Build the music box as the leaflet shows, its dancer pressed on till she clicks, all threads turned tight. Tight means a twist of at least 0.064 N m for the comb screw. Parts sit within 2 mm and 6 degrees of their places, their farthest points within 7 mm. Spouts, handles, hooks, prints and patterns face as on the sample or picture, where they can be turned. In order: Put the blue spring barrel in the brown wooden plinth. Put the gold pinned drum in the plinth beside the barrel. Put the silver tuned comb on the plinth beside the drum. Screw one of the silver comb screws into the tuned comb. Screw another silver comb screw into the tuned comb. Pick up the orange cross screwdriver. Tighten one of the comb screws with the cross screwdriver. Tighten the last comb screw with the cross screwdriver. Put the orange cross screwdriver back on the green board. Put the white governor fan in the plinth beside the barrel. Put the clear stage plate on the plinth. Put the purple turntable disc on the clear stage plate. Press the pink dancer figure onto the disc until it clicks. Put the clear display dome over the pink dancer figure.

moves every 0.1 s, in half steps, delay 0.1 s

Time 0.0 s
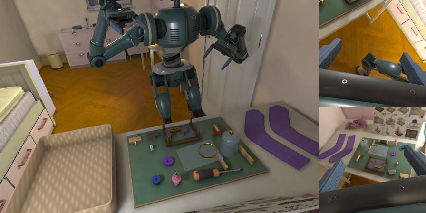C533 R470533447556544430423499437110e404574497 L566587484434564460430468564110e630603553

hold
B502498499
B506494497
B512488494
B518482492
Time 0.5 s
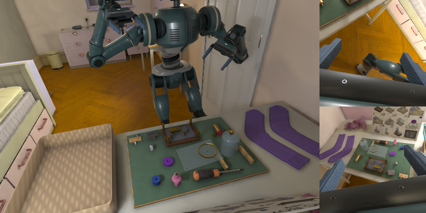C533 R468533446556544430422499437110e404574496 L564587481434564460431468564110e630603551

B523476489
B527471487
B531468485
B534466484
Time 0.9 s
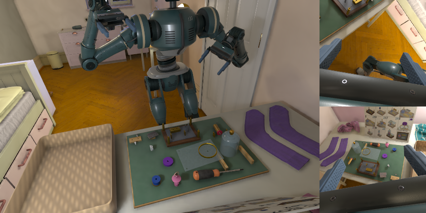C533 R458533434554544428420499440110e396574488 L555587466433564463433468567110e624603535

B535464483
B534464483
B533465484
B532467485
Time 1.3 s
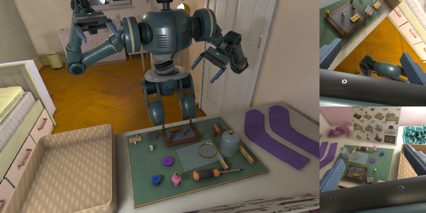C533 R442533417550544425417499444110e384574474 L541587445431564466436468570110e613603511

B529470486
B525474488
B520479490
B515485493
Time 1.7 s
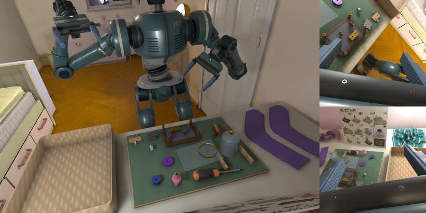C533 R429533405547544423415499447110e372574464 L529587428430564469439468572110e603603490

B509491496
hold
hold
hold
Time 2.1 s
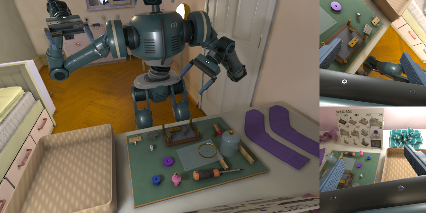C533 R426533401546544423415499448110e368574460 L526587424429564470440468573110e600603483

hold
hold
hold
L498500499500500500460
L495504490499498497460
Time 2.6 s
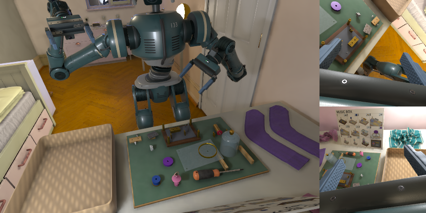C533 R426533402546544423414499448110e369574460 L526587424429564470440468573110e600603484

L487510475499496497460
L476518452499494494460
L465526431498492492460
L457532417497490489460
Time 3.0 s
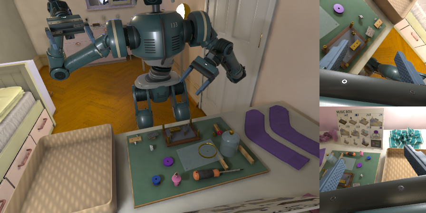C533 R426533402546544423414499448110e369574460 L523589419431565468437469571082e597603479

L452534410497488486500
L452534407497488486500
L452534407497488486500
L452536407497486486500
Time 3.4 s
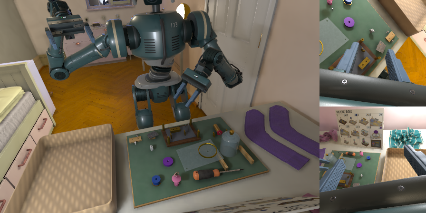C533 R426533402546544423414499448110e368574460 L514596400440570462429476567046e587603465

L451536404498486487500e432488442
L451536404498488487500e430484445
L452534407498488487500
L453534408497486486500
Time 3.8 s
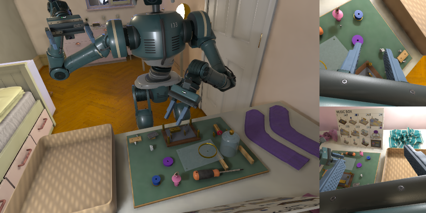C533 R426533402546544423414499448110e368574460 L503604379451575456422484560042e573600452

L453536408499486486500
L454538406499488486500
L454542411499488486500
L460550424498488487500e434440459
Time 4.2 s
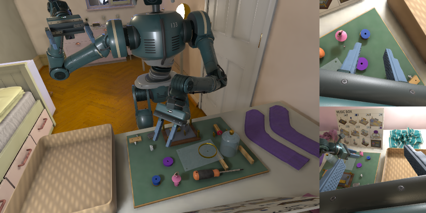C533 R426533402546544423414499448110e368574460 L493611359464580452415493552042e557592441

L471554440500488488500e449434464
L490546463500490493500e469454478
L497532486e489480491
L499518497
